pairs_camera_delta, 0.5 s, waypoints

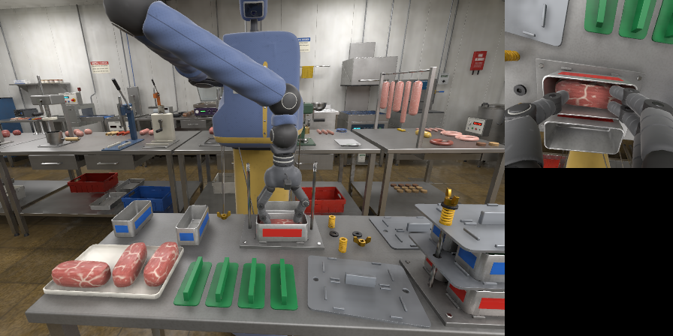R 93 155 800, 2 95 32, -100 1 1, 70, tips 0 -47 177, 15 45 178, -15 46 178. Base. Camera 485, -2 -95 -31

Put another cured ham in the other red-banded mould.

position x=-1 y=-17 z=-6 rotation rx=+0.2 ry=-0.1 rz=+0.5 grip=+1 thumb thumb_x=+0 thumb_y=-1 thumb_z=+0 index index_x=+0 index_y=+0 index_z=+0 middle middle_x=+0 middle_y=+0 middle_z=+0 | base forward=+0 left=+0 turn_left=+0.0
